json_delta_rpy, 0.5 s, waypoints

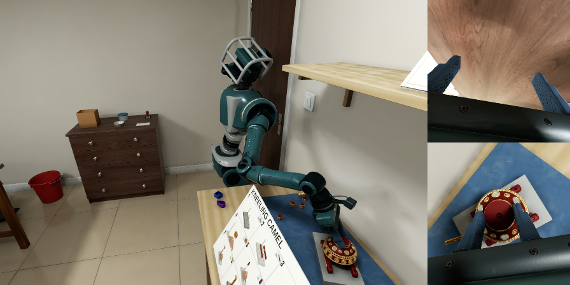R 110 -805 129, 41 -36 -84, -67 -74 -1, 43. L 214 455 408, 82 16 -55, 17 -98 -3, 110. Base. Camera -394 -1270 733, 17 89 -41, 98 -20 -3

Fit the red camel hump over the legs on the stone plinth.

{"right": {"position": {"x": -0.2, "y": 0.6, "z": -12.3}, "rotation": {"roll": -0.1, "pitch": -0.1, "yaw": 0.0}, "grip": 0.31}, "left": {"position": {"x": 0.0, "y": 0.3, "z": -0.1}}, "base": {"forward": -0.1, "left": 0.0, "turn_left": 0.0}}
